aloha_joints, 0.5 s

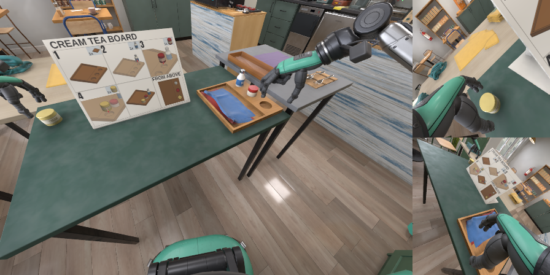R joints 77 73 -50 98 106 -76 -34, 522 -310 165, 0 0 -100, 56 83 0, 67, tips 15 5 124, 24 87 126, 6 88 125, -10 40 66, -21 39 59. L joints 81 59 -54 57 69 -62 4, 659 526 90, -1 -1 -100, -99 -17 1, 78, tips 15 0 124, 24 -93 125, 6 -93 125, -10 -41 66, -21 -39 60. Torso joints 181. Base. Camera 172 -13 420, 62 -12 -77, -15 -99 3
[1.408, 1.030, -0.948, 0.999, 1.212, -1.081, 0.067, 0.81, 0.015, 0.000, 0.124, 0.024, -0.093, 0.125, 0.006, -0.093, 0.125, -0.010, -0.041, 0.066, -0.021, -0.039, 0.060, 1.343, 1.278, -0.866, 1.713, 1.847, -1.329, -0.593, 0.70, 0.015, 0.005, 0.124, 0.024, 0.087, 0.126, 0.006, 0.088, 0.125, -0.010, 0.040, 0.066, -0.021, 0.039, 0.059, 0.181, 0.000, 0.000, 0.000]

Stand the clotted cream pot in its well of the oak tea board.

[1.436, 0.961, -0.965, 0.893, 1.149, -1.057, 0.107, 0.81, 0.015, 0.000, 0.124, 0.024, -0.093, 0.125, 0.006, -0.093, 0.125, -0.010, -0.041, 0.065, -0.021, -0.039, 0.060, 1.327, 1.302, -0.852, 1.738, 1.895, -1.346, -0.654, 0.70, 0.015, 0.005, 0.124, 0.024, 0.088, 0.126, 0.006, 0.088, 0.125, -0.010, 0.040, 0.066, -0.021, 0.039, 0.059, 0.181, 0.000, 0.000, 0.000]
